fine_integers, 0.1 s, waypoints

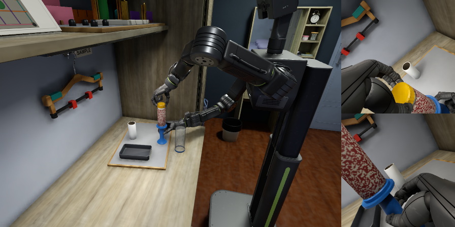R 541 95 77, 41 88 -26, 91 -42 0, 18, tips 13 22 104, 18 52 106, 6 53 105, -9 36 47, -18 35 43. L 540 100 244, -1 -1 -100, -100 -7 1, 33, tips 15 -17 104, 20 -62 105, 5 -63 105, -8 -35 47, -18 -35 42. Base. Camera 292 941 634, 21 -87 -45, -97 -23 1
54068,9508,7652,-17510,-11165,-13441,1811,1290,2191,10440,1798,5231,10558,564,5292,10501,-884,3591,4688,-1844,3489,4252,54012,10030,24428,22898,-21350,-28,3296,1496,-1676,10425,2013,-6214,10512,545,-6250,10508,-808,-3534,4718,-1840,-3525,4243,0,0,0

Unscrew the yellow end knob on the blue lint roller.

54133,9369,7430,-17536,-11186,-13446,315,934,5003,9338,1725,3598,9939,488,4164,9985,-902,3614,4681,-1812,3491,4248,54016,10042,24264,26990,-15991,3,1861,1605,-3876,9808,1881,-5188,10310,513,-5081,10192,-815,-3545,4712,-1815,-3529,4231,-31,34,-3
